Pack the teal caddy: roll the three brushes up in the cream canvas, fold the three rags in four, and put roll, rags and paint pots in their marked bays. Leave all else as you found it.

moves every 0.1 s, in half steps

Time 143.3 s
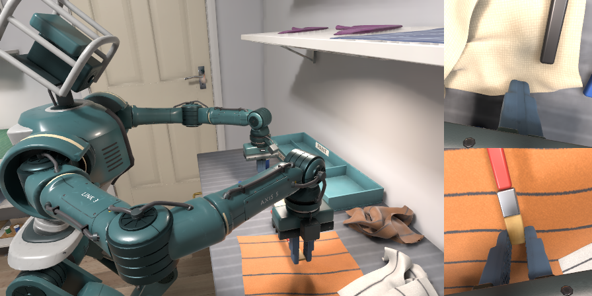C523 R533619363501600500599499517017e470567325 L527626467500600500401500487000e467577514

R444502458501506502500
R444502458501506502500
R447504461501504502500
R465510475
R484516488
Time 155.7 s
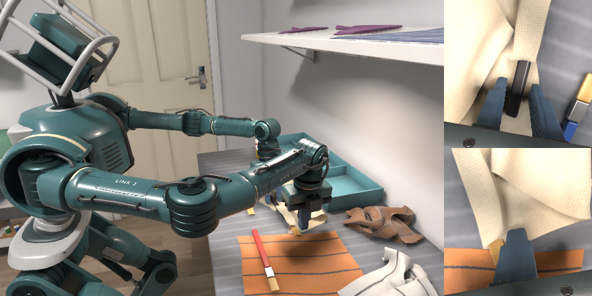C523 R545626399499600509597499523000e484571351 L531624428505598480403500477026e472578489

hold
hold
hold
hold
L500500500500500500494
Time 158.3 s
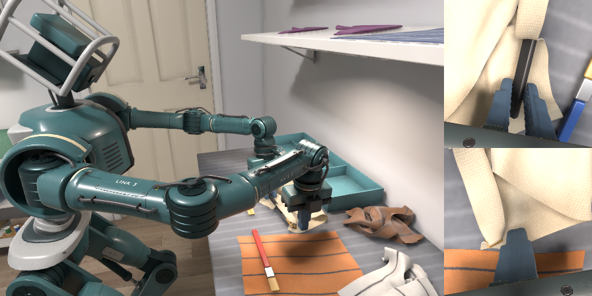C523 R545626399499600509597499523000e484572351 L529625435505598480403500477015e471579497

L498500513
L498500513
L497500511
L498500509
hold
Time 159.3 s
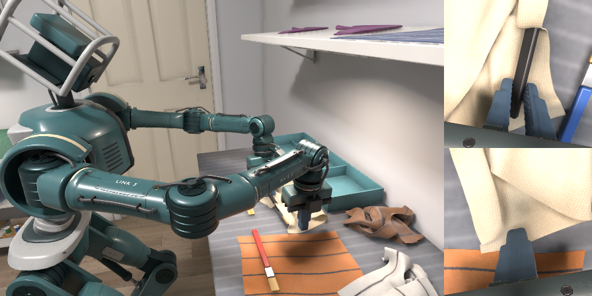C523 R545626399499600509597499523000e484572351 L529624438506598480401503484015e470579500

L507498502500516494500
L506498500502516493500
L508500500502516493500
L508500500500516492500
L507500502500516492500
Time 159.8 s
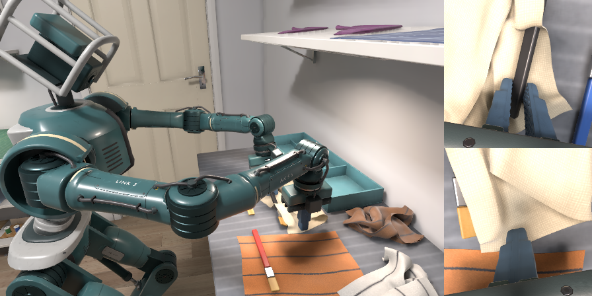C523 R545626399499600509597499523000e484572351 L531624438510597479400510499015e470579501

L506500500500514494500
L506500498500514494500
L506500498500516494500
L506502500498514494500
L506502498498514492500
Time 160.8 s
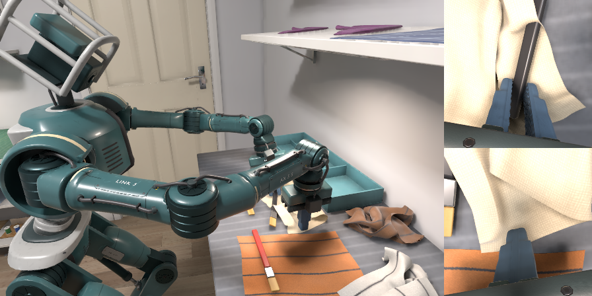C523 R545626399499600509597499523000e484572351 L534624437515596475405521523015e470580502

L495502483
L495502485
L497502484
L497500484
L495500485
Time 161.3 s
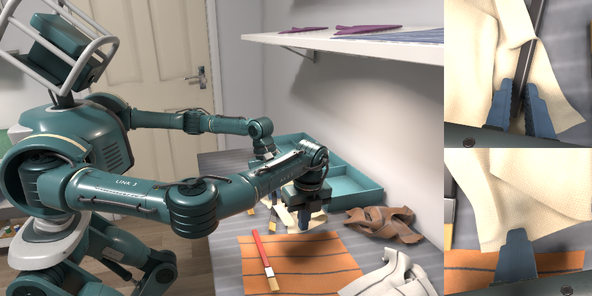C523 R545626399499600509597499523000e484572351 L533624432515596475405521523015e470580499

L496500487
hold
hold
hold
L500500500500500500513
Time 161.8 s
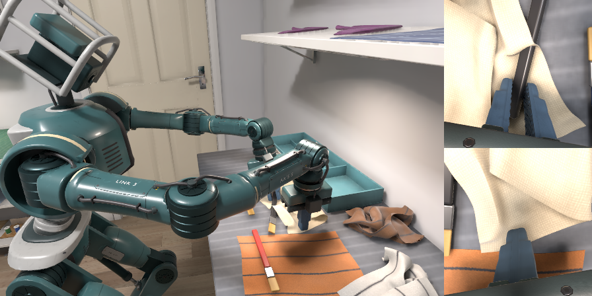C523 R545626399499600509597499523000e484572351 L532624431515596475405521523016e471580498

hold
hold
hold
hold
hold
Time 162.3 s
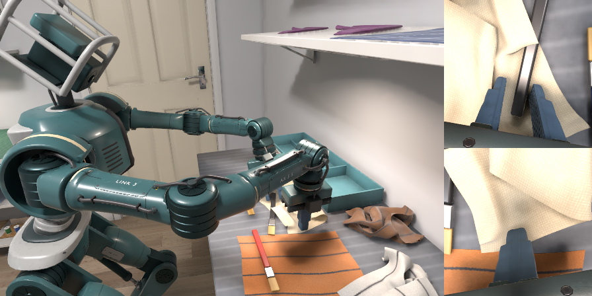C523 R545626399499600509597499523000e484572351 L532624431515596475405521523028e471580498

R499502498
R496490499 L501490502
R491478498 L499478504e502480508
R492470500 L499470504e502478508
R490472501500502500510 L500472508500500500494
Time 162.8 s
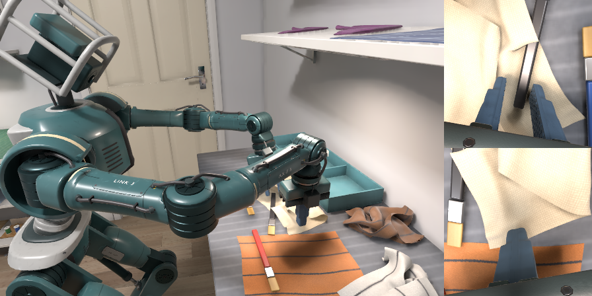C523 R543622398498600509597500523000e483570350 L532619432515596475405521523028e471577500

R477484507498512501509e495486485 L505484517501496502500
R466494512494524502515 L510498526502490501494
R461500518494530502500 L511504530504486501500
R461500518494530502516 L509508531505486503494
R460500514494530502500 L510506533505486503500
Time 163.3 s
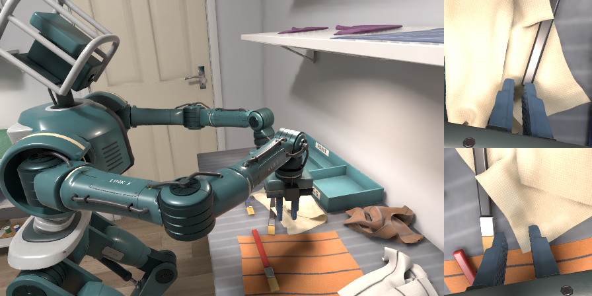C523 R534620402500600504600500499026e482568346 L534619439516597480403519513011e471576502

R461500516494530500508 L512506532506486500496
R461500516494530500500 L512504532506488500500
R465502515496528501500 L509506529505488503497
R478508509498518501500 L505510517
R492516502 L502514506
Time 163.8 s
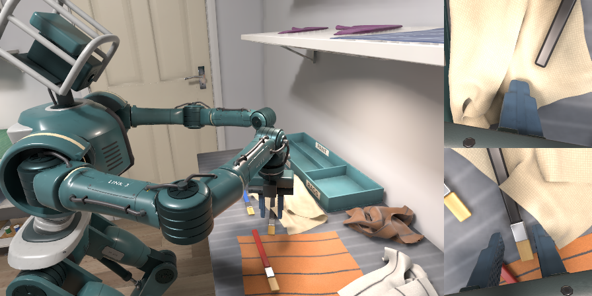C523 R526621405501600500597499477034e481569344 L537621446516598485402517505000e470575503

R500518500501500502500 L500518500
R500518500 L500516500
R500514500 L500512500
R500510500 L500510500
R500508500e503496503 L500510500
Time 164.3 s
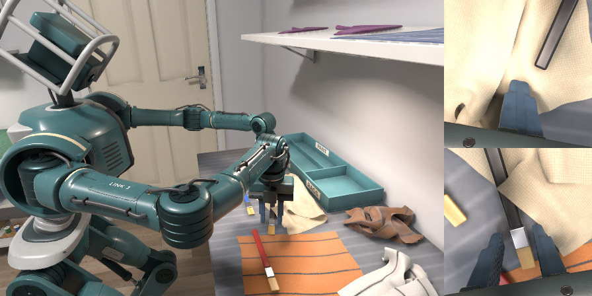C523 R526625405500600500597500477034e481571345 L537625446516598485402517505000e470577503

R500508500 L500508500
R500504500 L500506500
hold
hold
hold
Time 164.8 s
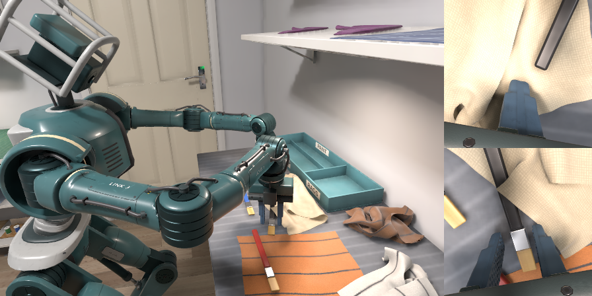C523 R525626405500600500597500477034e481570344 L537625446517598485402517505000e470578503

hold
hold
R502500499
hold
hold
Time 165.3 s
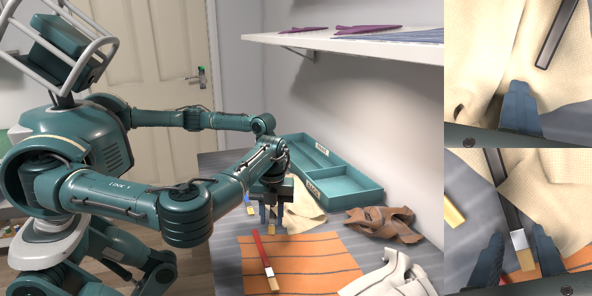C523 R526626405500600500597500477034e481570344 L537625446517598485402517505000e470578503

hold
hold
hold
hold
hold
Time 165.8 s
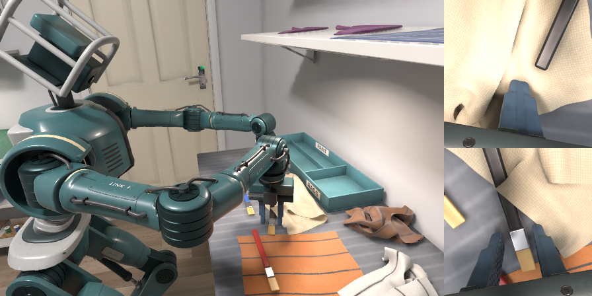C523 R526626405500600500597500477034e481570345 L537625446516598485402517505000e470578503

hold
hold
hold
hold
hold
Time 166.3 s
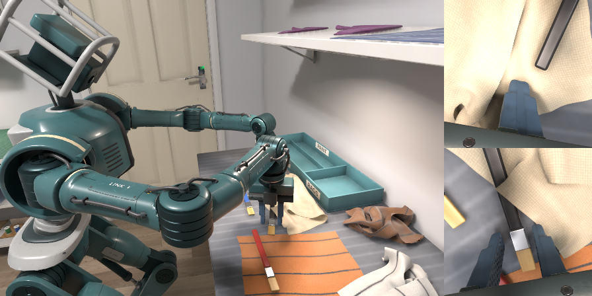C523 R526626405500600500597500477034e481570345 L537625446517598485402517505000e470578503

hold
hold
hold
hold
hold
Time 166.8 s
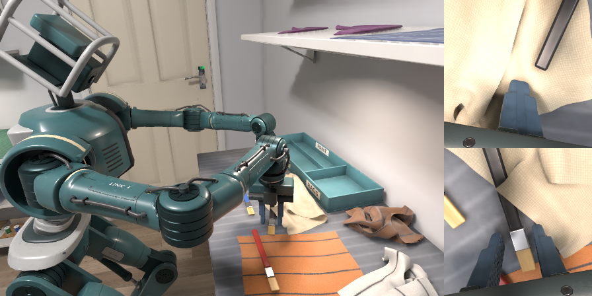C523 R526626405500600500597500477034e481570345 L537625446516598485402517505000e470578503

hold
hold
hold
hold
hold
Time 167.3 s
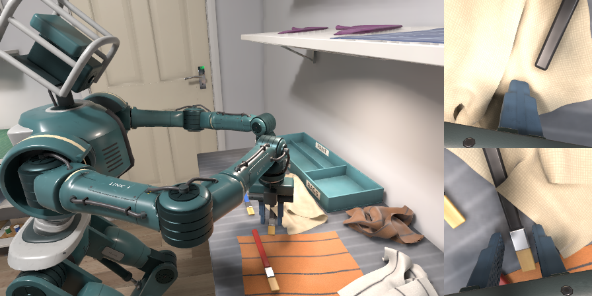C523 R526626405500600500597500477034e481570345 L537625446517598485402517505000e470578503

hold
hold
hold
hold
hold
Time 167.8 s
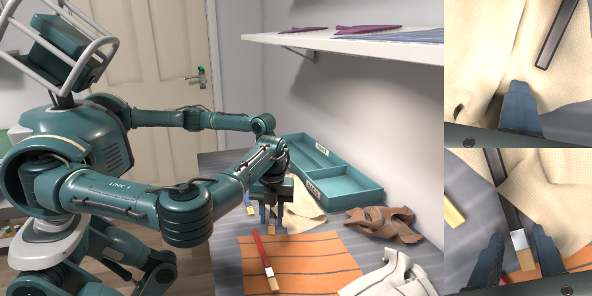C523 R526626405500600500597500477034e481570345 L537625446517598485402517505000e470578503

hold
hold
hold
hold
hold
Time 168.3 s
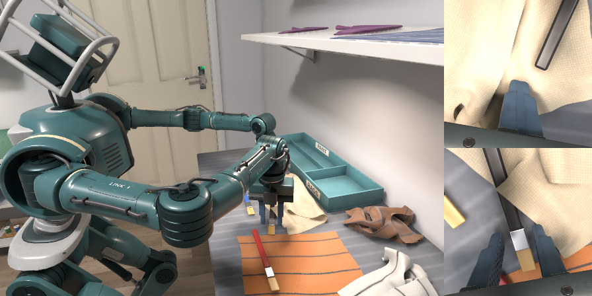C523 R526626405500600500597500477034e481570345 L537625446516598485402517505000e470578503

hold
hold
hold
hold
hold
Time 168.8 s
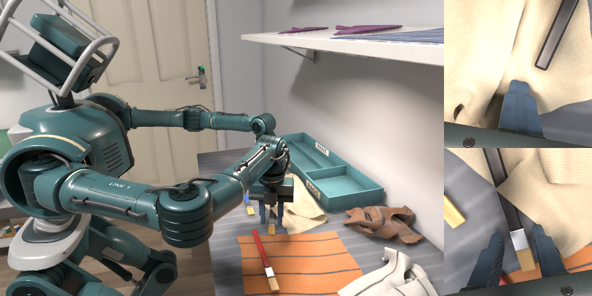C523 R526626405500600500597500477034e481570345 L537625446517598485402517505000e470578503

hold
hold
hold
hold
hold
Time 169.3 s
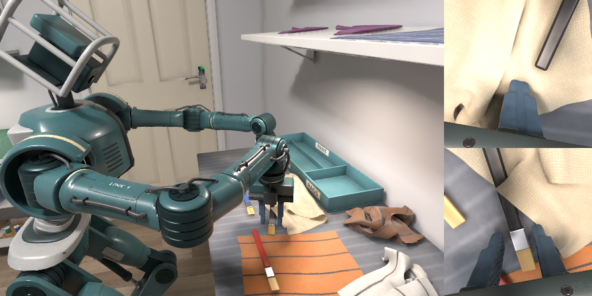C523 R526626405500600500597500477034e481570345 L537625446516598485402517505000e470578503

hold
R500502500500500500494
hold
R502500499500500500494
R502500499500500500494
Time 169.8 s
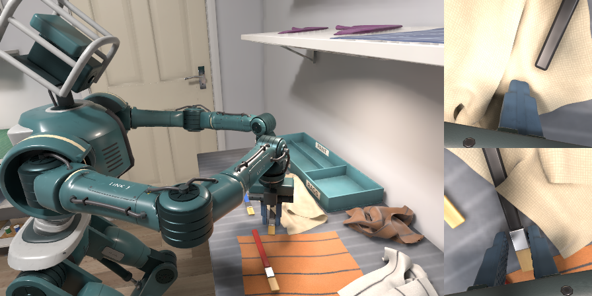C523 R526626405500600500597500477022e481570344 L537625446517598485402517505000e470578503

R500500500500500500494
R500500500500500500494
R500500500500500500494
hold
R500502500500500500494
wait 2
R500500494500498500500
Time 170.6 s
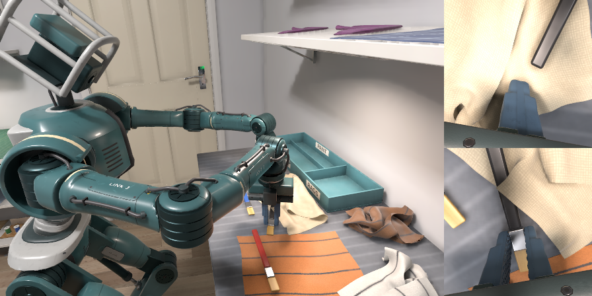C523 R526626405500600500597500477017e481570344 L537625446517598485402517505000e470578503

R500498487
R499496484500496500500
R497496484
R498496486500496500500
R500498485498496501500
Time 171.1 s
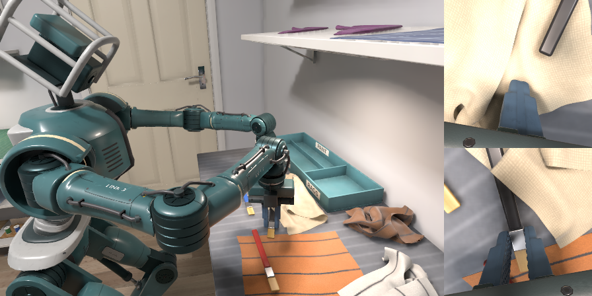C523 R525625401501600500598500481017e480570341 L537625446516598485402517505000e470578503

R501498481498496501500
R501500477500496500500
R501500477500496500500
R500500479500496500500
R502500479500494500500
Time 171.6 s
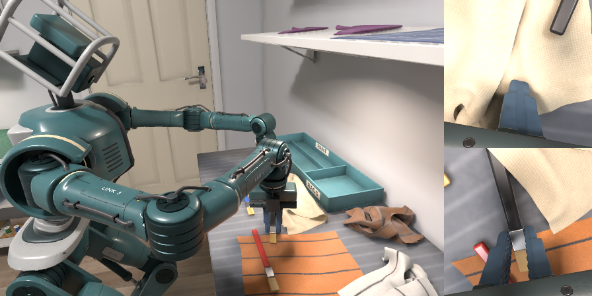C523 R525625396500600500599500484017e478570337 L537625446516598485402517505000e470578503

R503500476
R501500477500496500500
R502500479500496500500
R502500479500494500500
R501500477
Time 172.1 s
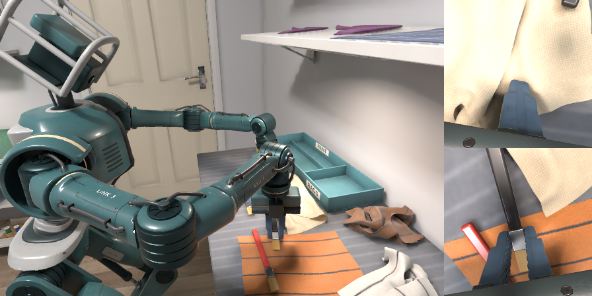C523 R525625389500600500599500489017e475570333 L537625446516598485402517505000e470578503

R501500477500496500500
R502498479500494500500
R502498479
R502500479500496500500
R501500477500494500500
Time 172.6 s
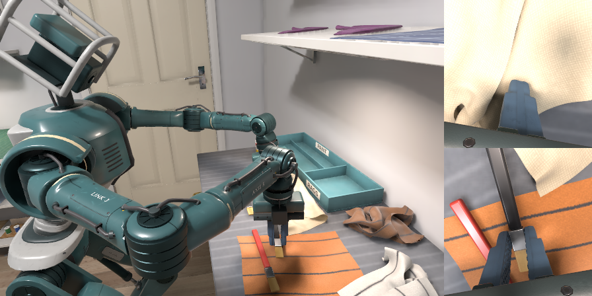C523 R526624383500600500600500493017e473570330 L537625446516598485402517505000e470578503

R502500479e493494490
R502500487500498500500e496494495
Re499494498
hold
hold
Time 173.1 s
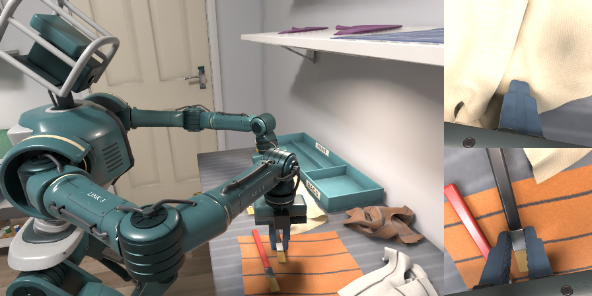C523 R526625380500600500600500495017e472569328 L537625446517598485402517505000e470578503

R502498491500496500500
R503498480500494500500
R503498476500494500500
R502498479500492500500
R502498479500492500500
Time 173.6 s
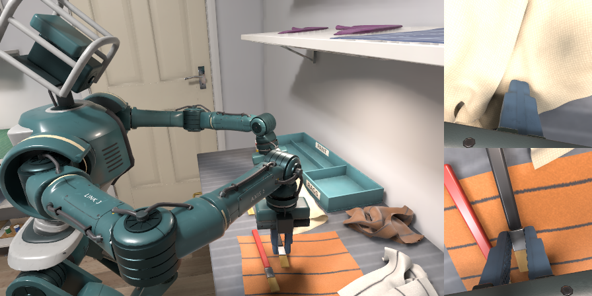C523 R526624376500600500600500500017e470568326 L537625446516598485402517505000e470578503

R503500476500492500500 L500504500500500500507
R505500474500492500500 L496496499
R504502472500492500500 L489486499500500500510
R504502470500494500500 L487476500
R504502470500494500500 L488472501500500500505
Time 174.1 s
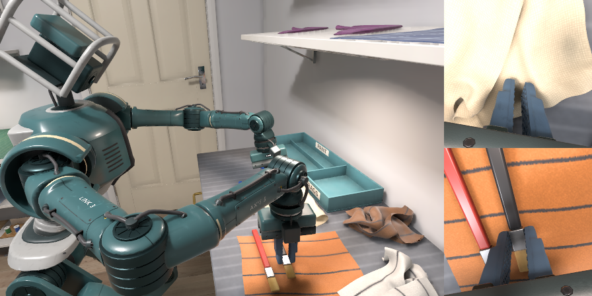C523 R527624368500600500600500508017e467569322 L535622446517598486402518505010e470577505

R504502470498492501500 L487474500
R504502472498492501500 L485478498501498502506e497484511
R503504482 L468486497504494507500
R502506491 L446494495508488512507
R501506496 L438498493511486516500
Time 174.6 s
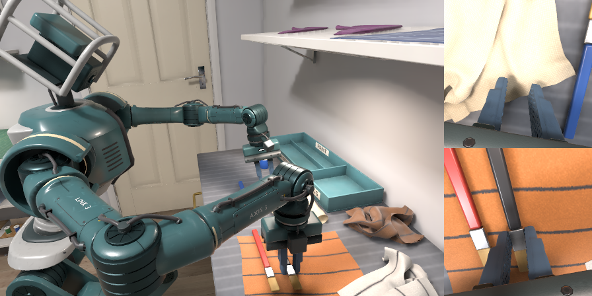C523 R528625363500600500599500513017e466569321 L529617446514598488401514502025e470575508

R501504498 L438498493513486517506
R499504496 L437498492511486517500
R499504496500500500507 L439500491511486516500
L458508494507490508500
R502502499502500499513 L479516494
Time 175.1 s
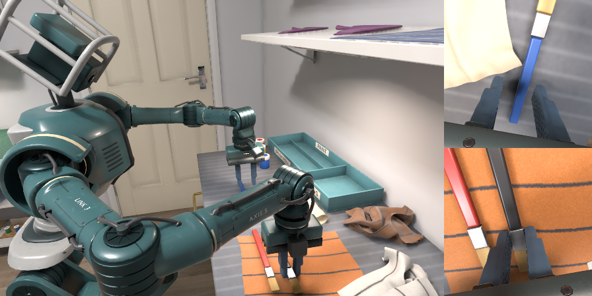C523 R528626361500600500599500513017e465569320 L511618444501600500401501489034e470575507

L490522495501500502500
R500500500500500500500 L494522493
R499494502 L496520495
R500488506 L498518499
R500486506 L500516500
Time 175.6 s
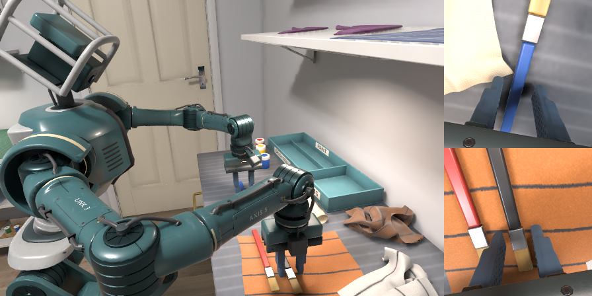C523 R528625362500600500599500513030e466569320 L510623442500600500401500489034e469578506

R499488504 L501516502
R499492502 L500510500
hold
hold
hold
L500500500500500500495
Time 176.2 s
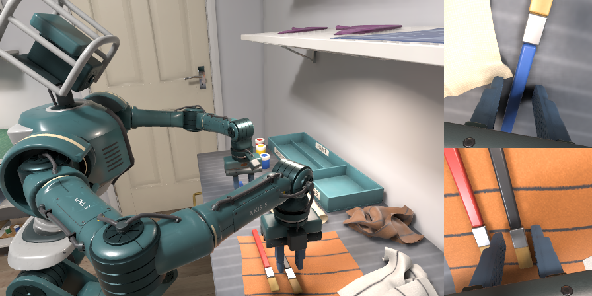C523 R528623363500600500599500513030e466568321 L510625443500600500401500489034e469579506

hold
L500500500500500500495
hold
L500500500500500500495
hold
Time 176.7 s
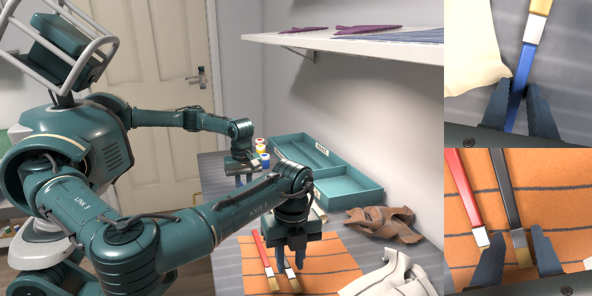C523 R528623363500600500599500513030e466568321 L510625443500600500401500489020e469579506

L500500500500500500495
hold
L500500500500500500495
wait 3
L500500500500500500496
hold
hold
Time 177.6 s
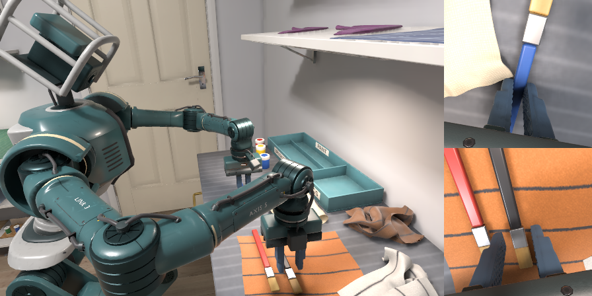C523 R528623363500600500599500513030e466568321 L510625443500600500401500489013e469579506

R500486506 L499488502
R499470511 L498476507e500484508
R498464513 L498470509e501478510
R498468513499502498500 L496474514
R498478521503512495500 L489482541
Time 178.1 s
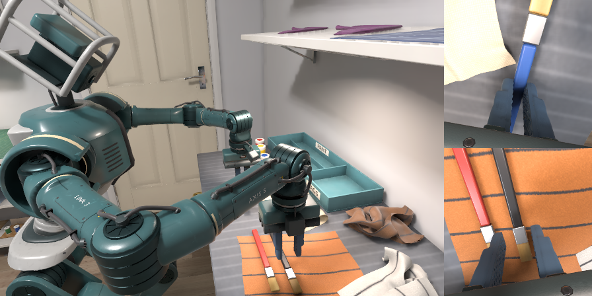C523 R528616366501600500599499511030e467566321 L509619445500600500401500489013e469576509

R497484532504524493500 L482492574
R497488538506530492500 L479498590
R497490540505530490503 L479500590
R497492538505530490500e501494504 L479498590501498502500
R497490538505530490500e503492503 L479498590
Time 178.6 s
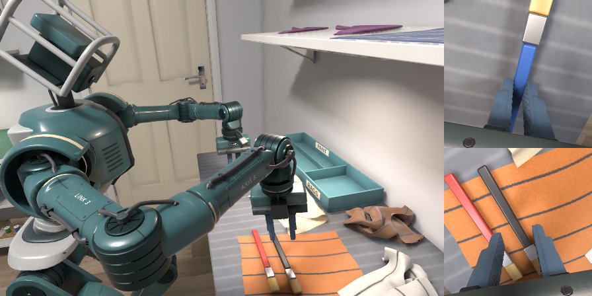C523 R527613375510599503599491486033e467565322 L504618467500600500401500488013e460577529

R496490537505530490500e503496503 L479498590
R496490537506530492500e506500507 L479498590
R497490538508530491500e506498507 L479498590
R497490538505530490503 L479498590
R496492537505530490500 L479498590502498499500
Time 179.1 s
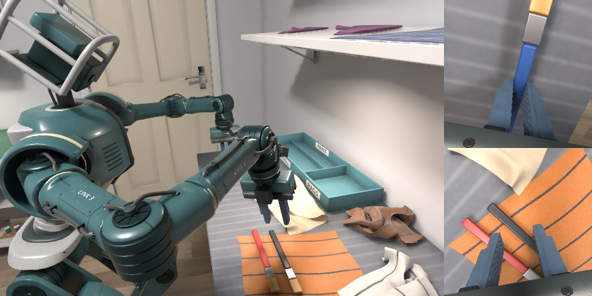C523 R526610387522598504588482455036e469564324 L498618495500600500401500488013e445576546

R496492535505530490500 L481500585
R497496526508526491500 L487502560
R498500515508522491500 L492506536
R497504509508522491500 L494506523
R497504509510522491500 L494506523
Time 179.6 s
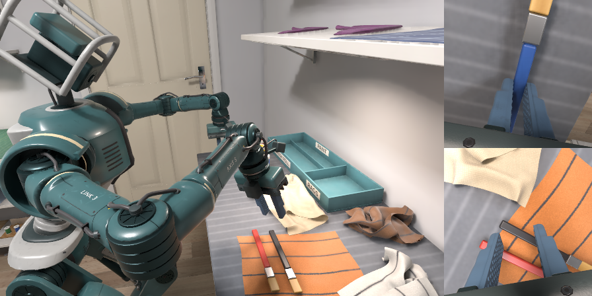C523 R525609392532595504573479435036e470565326 L495619508500600500401500487013e435575553

R497502511510522491500 L495508525
R497502511508520491500 L494508523
R497502509510520491500 L496510514
R498504507512520490500 L499514504
R498504507512520490500 L501516502
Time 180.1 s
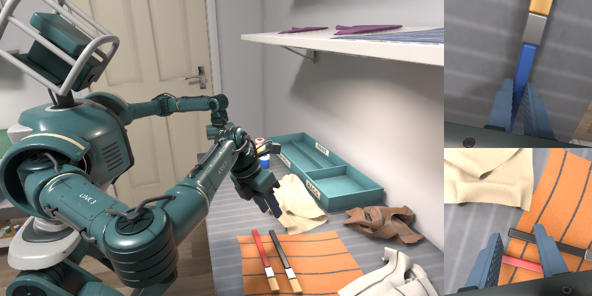C523 R524610395540591506558479421036e469567324 L494622512500600500401500487013e432576555

R498502507511520488500 L501516502
R498502507511520488500 L499516504
R498502507510520491500e499500498 L499514502500500500519
R499500504507512496500 L501508502e497496503
hold
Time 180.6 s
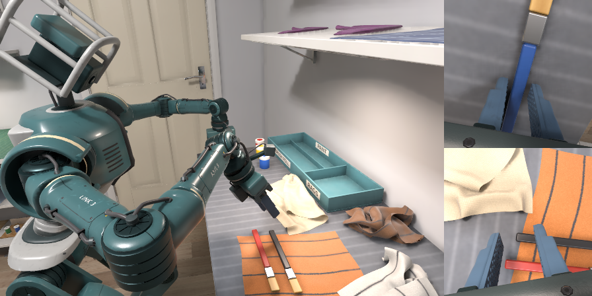C523 R524610396549587507541483411036e468568324 L494625513500600500401500487029e431577556

L500498500
hold
hold
R500500500
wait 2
L503486495
L505470490
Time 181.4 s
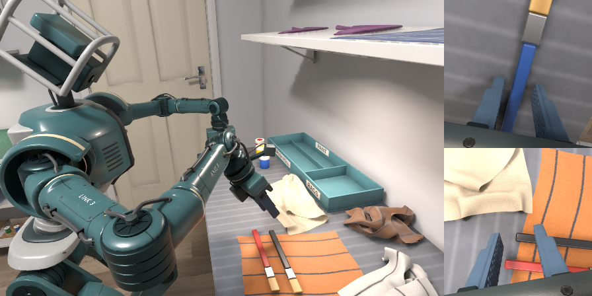C523 R524611396549587507542483411036e468567323 L494624512500600500401500487032e432576555

L505464488
R502500499 L506468484500498500500
R507504504502502501500 L517480453500492500500
R514508506505504503500 L529494423500486500503
R519510507507504502500 L533500409500482500500
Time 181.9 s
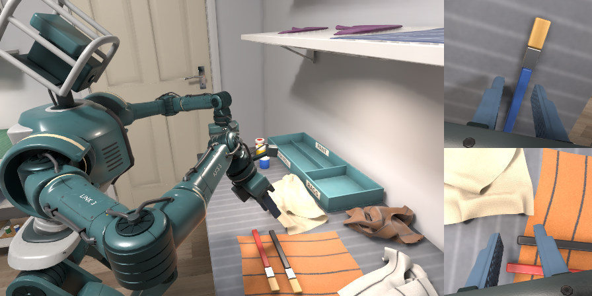C523 R526611397548587507541485410036e469568324 L498618501500600500402500482033e441575550

R519510507507504502500 L533498407500480500500
R517510508507504502500 L533498407498480501500
R517510508507504504500 L533498407498482501500e558498437
R517508508507504504500 L533498409499482498500e557492431
R517508508507504502500 L533498407499482498500
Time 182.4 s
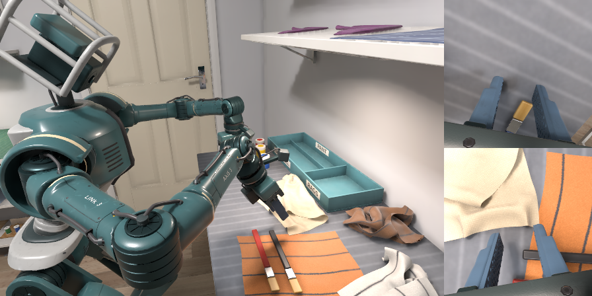C523 R531614399546588511537492408036e471570326 L507617476500600500407500464035e458575532

R519510507507504502500 L533498407500480500503
R519510507507504502503 L533500409500480500500
R517508508507504502500 L533500409498482499500
R517508508507504502500 L531500414498484499500
R514514504 L524508439499490498500
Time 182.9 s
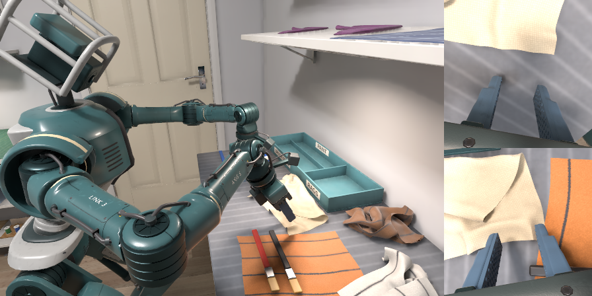C523 R536617401545588515534499406039e472572328 L516617451500600500415500448038e469575510

R509518503 L515518466
R507518502500500500500 L511522480
R506518500 L509522481500500500500
R506518500 L509522481
R507518502 L509522483
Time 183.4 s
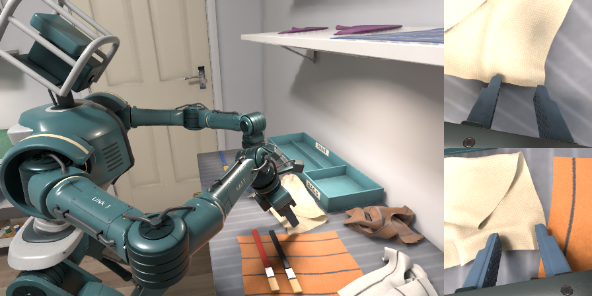C523 R538622402544588516533500406039e473574330 L519622443500600500416500446038e471577501

R504516501 L507518489
R502514499 L503512495
R500510500 L500510500
R500510500 L498510501
hold
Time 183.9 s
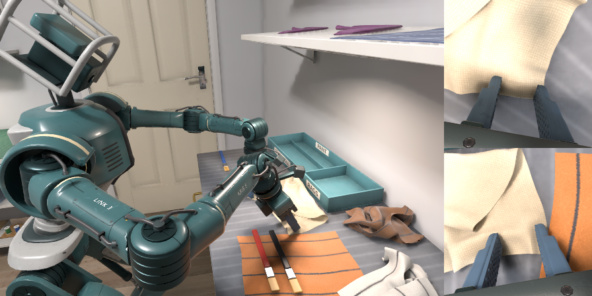C523 R538625402545588515533500406039e473576330 L520626442500600500416500446038e471578500

L500506500
R500500500501500502497
hold
R501502502500500500500
hold
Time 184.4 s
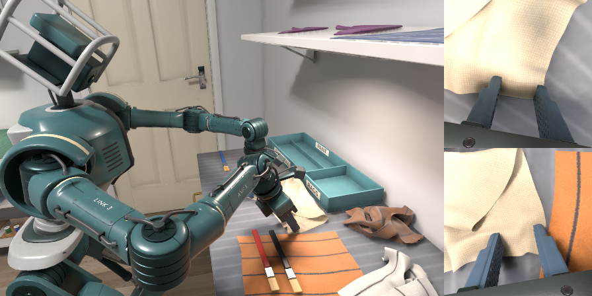C523 R538626402544588516533500406036e473576330 L520626442500600500416500446038e471578500

R500500500
hold
hold
R502502499500500500497 L498506501500500500496
R502502499500500500508
hold
